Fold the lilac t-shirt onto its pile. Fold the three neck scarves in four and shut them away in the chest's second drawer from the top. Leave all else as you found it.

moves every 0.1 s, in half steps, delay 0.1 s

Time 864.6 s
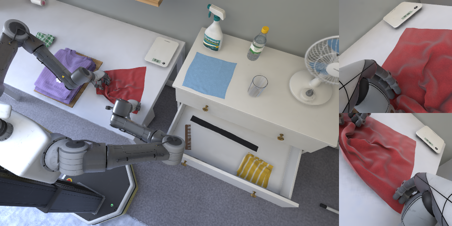C566 R426797381493597477526525593072t511507634i524595635m506595635r489596631e486729303 L380794429494599488456486412031t515473634i525426635m506426635r489425631e300688432

R500462500499500499500m501500500 L495474494t499509500i500491500m500491500r500491500
R500452506m500498499 L492466494t498510500i500490500m500490500r500490500e510478499
R502458523501500499500 L490462495500496500500t498510500i500489500m500490500r500490500e511474498
R506470540503500497500 L490462498503490500500t498511499i500490500m500489500r500490500e510474499
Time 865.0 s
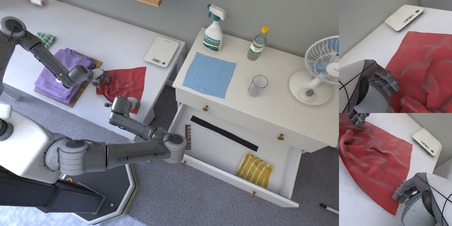C566 R427789381492597476527525593072t511507634i525595635m507596636r489596631e488724304 L380788429494599488456486411048t513481634i525417635m506417635r489416631e298683432

R509478549503500497500 L489464502503486500500t499509499i500492500m500491500r500492500
R508478551503500497500 L487464501501484501500t499505500i500495500m500495500r500495500
R507476550506500498500 L487464501501484501500
R509476549506500498500 L487464501501484501500
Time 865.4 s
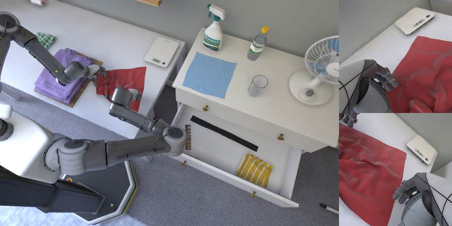C566 R429783392493597478527523594072t511507634i525595635m506595635r489596631e488720311 L378778430496599489464488407071t512492634i525406635m506406635r489405631e296676432

R509478549506500498500e485486556 L486464499501482501500
R509478549506500498500 L487466501503482503500
R506482537 L490472501503486503500e517486498
R504488526503500497500 L493480498501492501500e517494498
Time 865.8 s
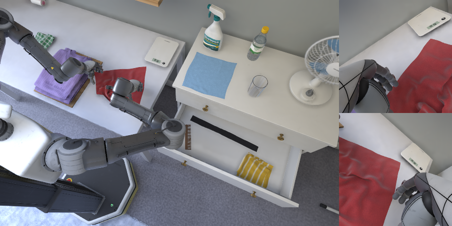C566 R432777404495598482527518594072t511507634i525595635m506595635r489596631e487716317 L376770431498599489477489403071t511493634i525405635m506405635r489405631e295670431

R501494513 L495492497501496501500e517506501
L496500496
hold
hold
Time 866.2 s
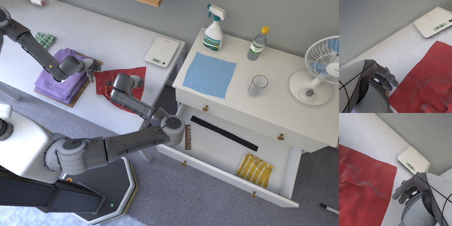C566 R433775408496599484528517595072t511507634i525595635m506595635r489596631e486715320 L375766431498599490481490402071t511493634i525405635m506405635r489405631e295666430

hold
R496504496
R496506496
hold
hold
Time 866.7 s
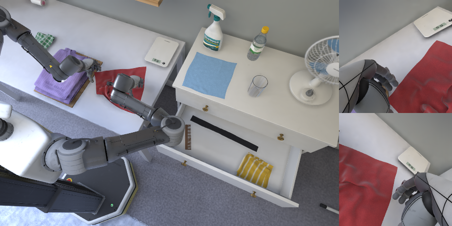C566 R433775408495599484528517595072t511507634i525595635m506595635r489596631e486716319 L375766431498599490481490402071t511493634i525405635m506405635r489405631e295666430

hold
R497506508500498500500 L496510498
R497508521500496500500 L493518504499502501500
R498512534 L490526509496504501500
R499514544499496499500 L487532512496504501500
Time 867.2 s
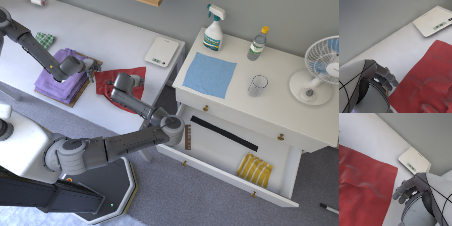C566 R433776410495599484526517595072t511507634i525595635m506595635r489596631e486716321 L375768432498599490480489403071t511493634i525405635m506405635r489405631e294668430

R497516548499494499500 L487534512496504501500
R497514548500494500500 L487534512494504502500
R497514548500494500500 L487534512494504502500
R499514547500496500500 L487534512496502501500e515530505
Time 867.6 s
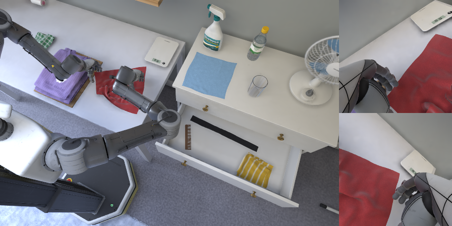C566 R433779421496598482523518596072t511507634i525595635m506595635r489596631e482717328 L373774435496599486477485404071t511493634i525405635m506405635r489405631e291672431

R499516547500496500500 L487532512496504501500
R499516547500494500500 L488532511496504501500
R499516547500494500500 L485534510497504503500
R497514545501494499500 L487534512497504503500
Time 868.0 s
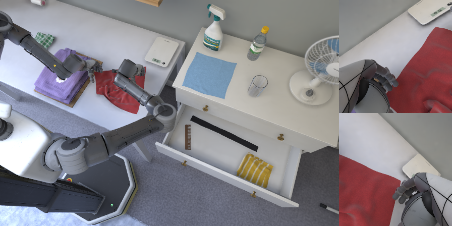C566 R433782433496598481519519596072t511507634i525595635m506595635r489596631e477718336 L370781439495598482475481405071t511493634i525405635m506405635r489405631e289675431

R492518542501494499500 L485536508496502501500
R488522538500494500500 L484536503
R488528535500492500500 L483536502499500501500
R486534529501490501500 L486536502e532534503
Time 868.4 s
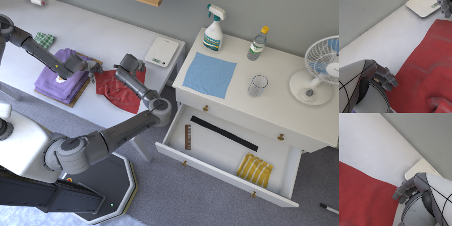C566 R433786443497598481515520597072t511507634i525595635m506595635r489596631e471719343 L368788441494598479473479406071t511493634i525405635m506405635r489405631e287680432

R482540522501490501500e437524556 L490538501
R481540514501492501500e437524553 L493536498
R479532503 L493530495
R476526494 L495524494
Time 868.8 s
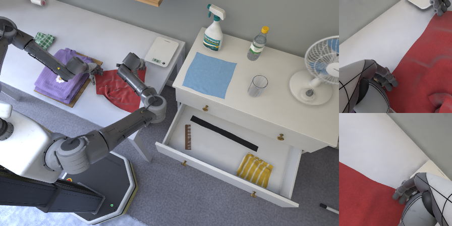C566 R433795450498598480510520598072t511507634i525595635m506595635r489596631e466722348 L366795443494598479473478406071t511493634i525405635m506405635r489405631e287685432

R477512489
L495510494
Ri499501500
Ri499501500
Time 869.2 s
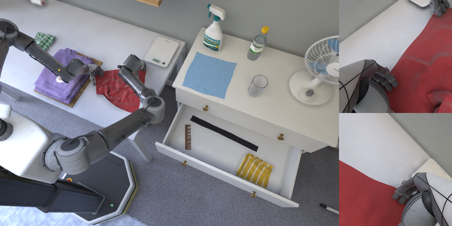C566 R433798451498598482511518598071t511507634i526594635m506595635r489596631e465724348 L366797442495598480473479406071t511493634i525405635m506405635r489405631e287687432

Ri499502500m500501501 L496508496
R474502489 L497508500497502503500
R478502487499496501500 L502508506497504503500
R480502486497500503500 L506508513498506504500m500499500
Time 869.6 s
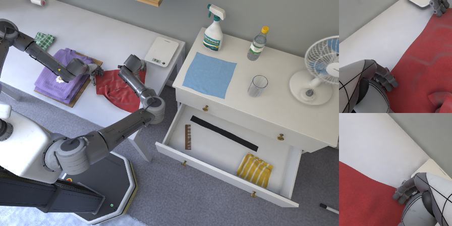C566 R434798451498598482511518598071t511507634i525594635m506594635r489596631e465724348 L366797443495598479472479406070t511493634i524407635m506406635r489405631e287687432

R484502485497500503500 L507508517498510504500
R487502485497500503500 L509508519499510501500i501496501m500498501
R485502486497502503500i500501501m500502501 L509508519499510501500
R485502486497502503500 L507510520500510503500i501495500
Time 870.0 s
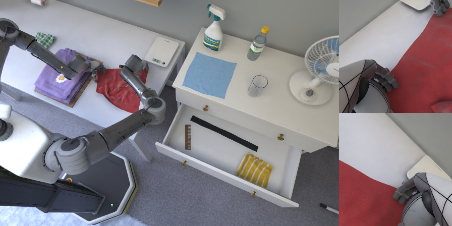C566 R437798451497598482516518597071t511507634i525595635m507594635r489596631e466724347 L369797448493598480466479408070t511493634i525408636m506406635r489405631e288686432

R485502486497500503500 L507510520498510504500i501494499m501498500
R484504485497500503500m500502500 L506510519498510504500
R482504486497502503500 L506512519497510503500i500494499e555512502
R482504486497502503500i499501499 L506512519497510503500
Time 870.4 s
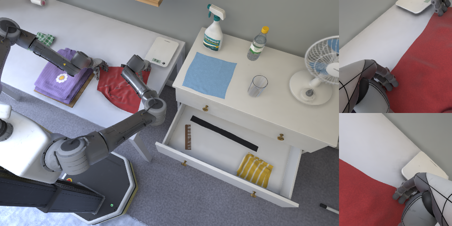C566 R440798451496598483522518596072t511507634i525595636m507595636r489596631e466725346 L372797453491598480459478411071t511493634i525407635m507406635r489405631e290686432

R480504486497500503500 L507512520498510504500
R481504488497500503500 L506512519498510504500i500495500m499497500
R481502488497500503500 L505512517497510503500
R480502486498500504500m499502500 L506512516497510503500
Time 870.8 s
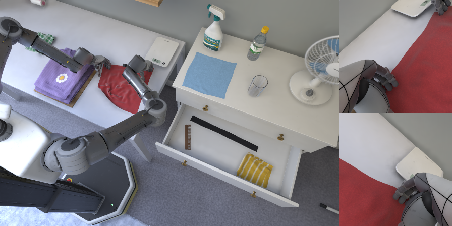C566 R443798450495598483528518594072t511507634i524595635m507595635r489596631e467725346 L374797459489598481452478415071t511493634i525406635m507405635r489405631e293684432

R480502486498500504500i500500501 L508514515498508504500
R481502488497500503500 L509514513498508504500m500498501
R481502488497500503500 L512512513498510504500i501494500
R480502486497500503500i499500500m500500501 L512512516501512504500
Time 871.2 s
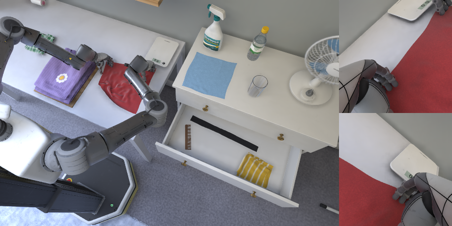C566 R446798450494598483533518593072t511507634i525595636m506596635r489596631e468725344 L378797463488598481447478418071t511493634i525406635m506405635r489405631e296684432

R480502486497500503500m500499500 L513512515503516503500
R480502486498500504500i499501499 L513512515503516503500
R480502486498500504500 L515510516504516504500
R480502486497500503500 L516510515504516504500
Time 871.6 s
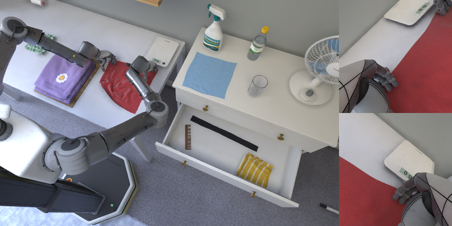C566 R449798449493598484538517591071t511507634i525594635m506595635r489596631e469725343 L382797468487598482441478422071t511493634i525405635m506406635r489405631e300684432

R481502488497500503500i500501500m500500501 L519508515505516503500m500497501
R479500489498500504500 L519508515505514503500e573548489
R478500487498500504500e462504542 L519508512505512503500i500495500e569554490
R478502487498500504500 L518508505504510502500m500497500e570554488
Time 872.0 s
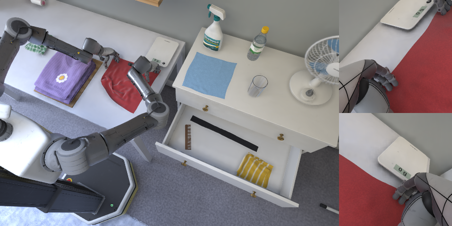C566 R452798448492598484543518589071t511507634i525595635m507593635r489596631e469726342 L386797473486598484435478427072t511493634i525404635m507405636r489405631e305685432

R478502487498500504500m500502500 L518508500504510502500
R477500489497500503500 L517508495504508502500
R474500489497498503500m500503500 L515508490503504500500
Rm499503501
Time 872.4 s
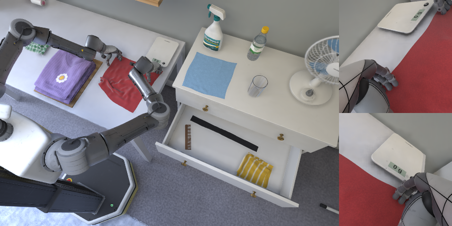C566 R455798448491598484547518586071t511507634i525595635m507594635r489596631e470725342 L389797477485598485430479432073t511493634i525405636m507404635r489405631e309686431

hold
Ri499501501 Li499496500
R464502492 L504506478i499497500m499499501
R464500492i499500500 L504504478m499500501
R464490489 L503494476
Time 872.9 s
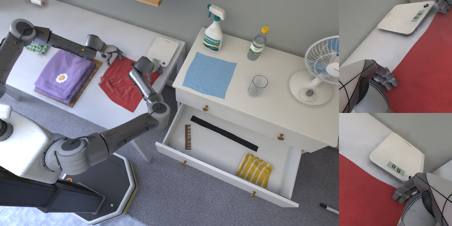C566 R456798447491598485548518586071t511507634i525594636m507595636r489596631e470725341 L390797477486598485429479432073t511493634i525404636m507403635r489405631e310686431

R462476488 L500480476503494503500i500498500
R461454489i501500500 L500458473504492502500i500502500m499501500
R458438483m500499499 L497440470506492500500i500503500m500502500e534498493
R452442470501494501500e483482532 L490446456504490499500i500503500e532492493
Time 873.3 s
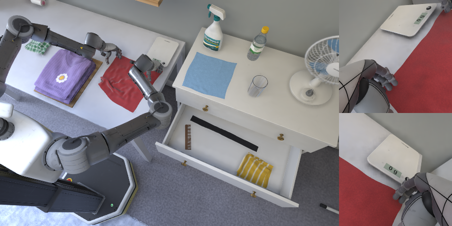C566 R456792447491598484548518586073t511507634i525595635m506597636r489596631e472723341 L389791477485598485432479430073t511493634i524403636m506404636r489405631e308682431

R447454462 L485458447506488500500e523496496
R446460457 L479468438504488502500m500500499e520504498
R450464456 L479470438503486500500e517502498
R453462456500494500500 L481468442501484499500e520500498
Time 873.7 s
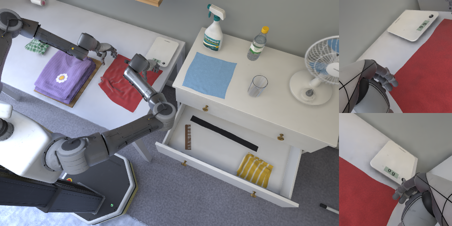C566 R451782439492598485548517586072t511507634i525595636m506595635r489596631e477718337 L386781467487598485440480423072t511493634i525405636m506405635r489405631e302672431

R459464457 L478470445503488500500
R459470454 L475476445503490503500
R458476449499496501500 L472486442500488503500
R459482448499496501500 L471492440497488503500
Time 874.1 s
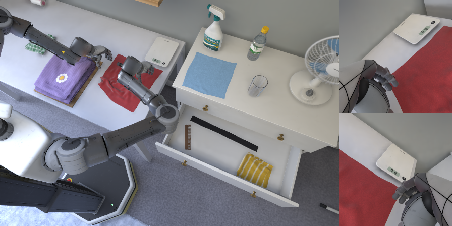C566 R444774430492599486547516587072t511507634i525595636m506595635r489596631e480715332 L382773456491599487448484416072t511493634i525405636m506405635r489405631e295667430

R465484451 L472494442497488503500e525508501
R474490459497498500500 L477494453500490503500
R481494469 L482498465498494504500
R487500482497498500500 L490502480
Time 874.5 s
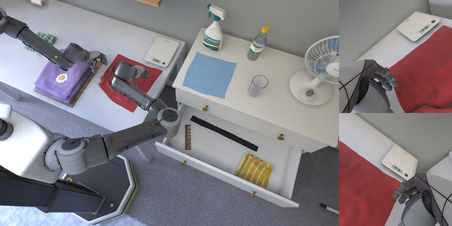C566 R438771421492599486545516588072t511507634i525595636m506595635r489596631e483714328 L378770446493599486455484412072t511493634i525405636m506405635r489405631e291665430

hold
R497502497
hold
L495504494
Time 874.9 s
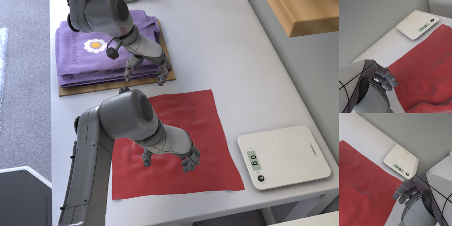C554 R500682351483599497597517515072t511507634i525595636m506595635r489596631e453626259 L485682413483598498403483484072t511493634i525405636m506405635r489405631e422576474

hold
L488508501
L480516502500504502500
L470526501500508504500
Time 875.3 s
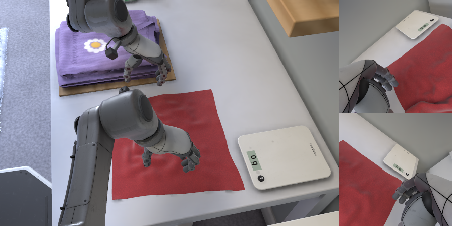C554 R500682350483599497597517515072t511507634i525595636m506595635r489596631e453626259 L484682413483598498403483485072t511493634i525405636m506405635r489405631e422576475

L462536500500512504500
L456540500500512504500
L452542503501512506500e519536486
L452542501501514506500
